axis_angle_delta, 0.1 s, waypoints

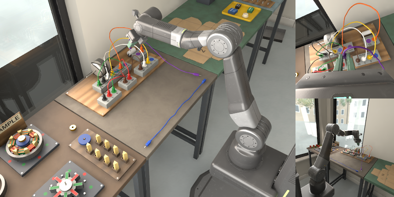R 746 -39 1038, 57 2 -82, -19 -97 -15, 11. Base. Camera -49 845 1839, 44 -55 -71, -80 -60 -3

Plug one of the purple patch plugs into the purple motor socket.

position: 4.0 -2.0 -6.0; rotation: -0.54 -0.61 0.58 8.6; gripper: 0.0
base: 0.0 0.0 0.0
